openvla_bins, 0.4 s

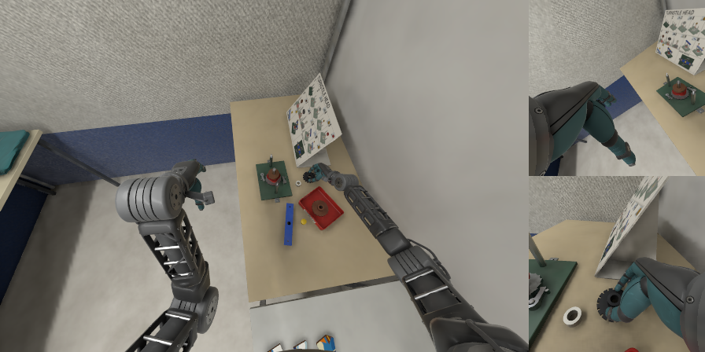R 245 -3 932, -48 34 81, 12 -88 45, 23, tips 16 20 124, 15 73 126, 6 44 74, -10 40 66. L -182 32 508, 0 46 89, 15 88 -45, 96, tips 15 12 123, 21 -106 124, 4 -106 125, -13 -107 122. Base. Head -9 63. Camera 847, 0 -46 -89

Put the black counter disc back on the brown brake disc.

128 128 125 128 127 127 61 128 127 128 128 128 128 128 127 128 128 128 128 128 128 128 128 128 128 255 128 128 128 128 128 128 128 128 128 128 128 128 128 128 128 128 128
